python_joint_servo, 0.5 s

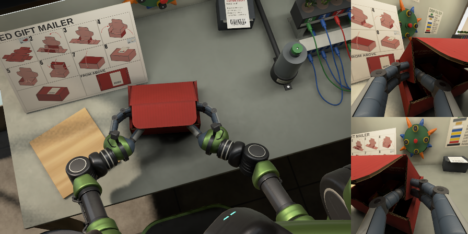R joints -6 -20 80 108 -46 -25, 471 -92 914, 96 17 -21, 17 -98 0, 0, tips 0 -8 144, 12 9 146, -12 7 146. L joints 11 -5 67 85 -81 -20, 510 101 914, 83 -52 -19, -53 -84 0, 0, tips 0 9 144, 12 -8 146, -12 -6 145. Torso joints 787. Base. Camera 88 78 2168, 29 -8 -95, -27 -96 0
right.servo_j([-0.112, -0.342, 1.391, 1.878, -0.807, -0.444])
right.gripper.move(0.000)
right.move_thumb(0.000, -0.008, 0.144)
right.move_index(0.012, 0.009, 0.146)
right.move_middle(-0.012, 0.007, 0.146)
left.servo_j([0.199, -0.091, 1.169, 1.486, -1.413, -0.352])
left.gripper.move(0.000)
left.move_thumb(0.000, 0.009, 0.144)
left.move_index(0.012, -0.008, 0.146)
left.move_middle(-0.012, -0.006, 0.145)
torso.move(0.787)
base.move(0.000, 0.000, 0.000)

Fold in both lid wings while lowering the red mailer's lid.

right.servo_j([-0.087, -0.338, 1.389, 1.840, -0.837, -0.420])
right.move_thumb(0.000, -0.007, 0.144)
right.move_index(0.012, 0.006, 0.145)
right.move_middle(-0.012, 0.006, 0.145)
left.servo_j([0.211, -0.079, 1.155, 1.466, -1.436, -0.349])
left.move_thumb(0.000, -0.010, 0.132)
left.move_index(0.012, 0.013, 0.135)
left.move_middle(-0.012, 0.008, 0.138)
